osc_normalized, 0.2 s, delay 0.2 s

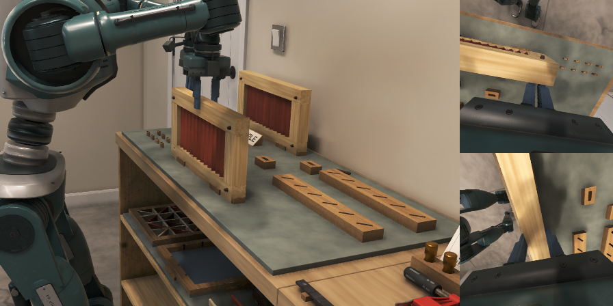R 390 90 204, 0 -1 -100, 98 22 0, 35. L 379 276 194, -7 -1 -100, -19 98 0, 7. Base. Camera 131 -1316 484, 22 94 -27, 98 -22 4

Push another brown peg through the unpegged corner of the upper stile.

[0.000, 0.000, 0.000, 0.000, 0.000, 0.000, 0.08, 0.006, -0.001, 0.000, 0.000, 0.000, 0.000, 0.70, 0.000, 0.000, 0.000]
